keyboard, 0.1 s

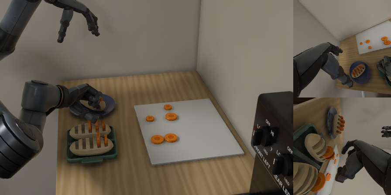R -138 636 1022, 81 59 2, 3 -7 100, 30, tips 17 15 108, 27 78 109, 6 44 75, -13 40 66. L -213 450 1177, 0 100 0, -83 0 -56, 96, tips 17 13 122, 29 -106 123, 6 -107 125, -18 -107 121. Base. Camera 1637, 0 50 87, 100 0 0

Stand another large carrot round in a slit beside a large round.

R> d10 f2 e2 j4 x1
